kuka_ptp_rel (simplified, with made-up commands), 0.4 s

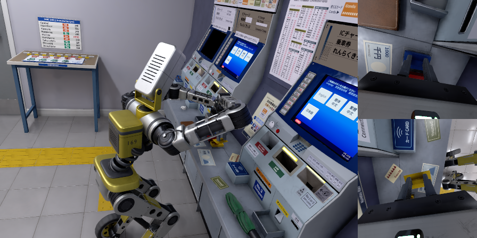R joints 133 35 -119 108 -63 90 -23, 391 -181 148, -2 -21 -98, -100 9 0, 29. L joints 95 9 -96 65 88 -94 126, 539 61 41, 6 18 -98, 94 -34 0, 29. Torso joints 238. Base. Camera -446 -945 778, 52 73 -44, 84 -53 11

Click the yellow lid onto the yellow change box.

R: PTP_REL {A1 -0.10, A2 -0.04, A3 -0.04, A4 -0.03, A5 -0.06, A6 -0.07, A7 -0.01}
R: GRIP(24.0)
L: PTP_REL {A1 0.93, A2 -0.08, A3 -1.17, A4 -0.10, A5 1.29, A6 0.53, A7 -0.11}
L: GRIP(24.4)
